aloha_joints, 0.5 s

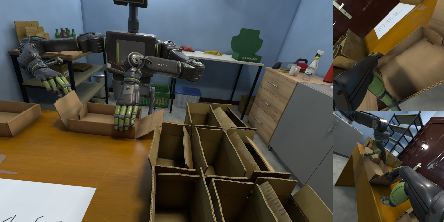R joints 67 71 -72 107 126 -30 -46, 495 -191 70, 26 45 -86, 48 71 52, 52, tips 15 13 124, 24 80 125, 6 81 125, -10 40 66, -21 39 60. L joints 82 26 -78 93 53 -83 64, 563 65 35, -5 0 -100, -100 3 5, 96, tips 15 37 105, 21 -129 107, 4 -130 108, -12 -131 104, -30 -124 85. Torso joints 234. Base. Camera 1134 191 384, -89 5 -46, 0 99 11
[1.432, 0.454, -1.367, 1.624, 0.920, -1.450, 1.114, 1.00, 0.015, 0.037, 0.105, 0.021, -0.129, 0.107, 0.004, -0.130, 0.108, -0.012, -0.131, 0.104, -0.030, -0.124, 0.085, 1.178, 1.232, -1.251, 1.869, 2.199, -0.529, -0.808, 0.54, 0.015, 0.013, 0.124, 0.024, 0.080, 0.125, 0.006, 0.081, 0.125, -0.010, 0.040, 0.066, -0.021, 0.039, 0.060, 0.234, 0.000, 0.000, 0.000]

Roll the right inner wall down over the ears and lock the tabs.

[1.424, 0.458, -1.375, 1.635, 0.900, -1.444, 1.128, 1.00, 0.017, 0.030, 0.111, 0.020, -0.124, 0.110, 0.004, -0.131, 0.108, -0.012, -0.131, 0.104, -0.031, -0.125, 0.083, 1.000, 1.045, -1.122, 1.781, 2.432, -0.492, -1.229, 0.44, 0.015, 0.016, 0.124, 0.024, 0.079, 0.126, 0.006, 0.077, 0.125, -0.010, 0.040, 0.065, -0.021, 0.039, 0.059, 0.233, 0.000, 0.000, 0.000]
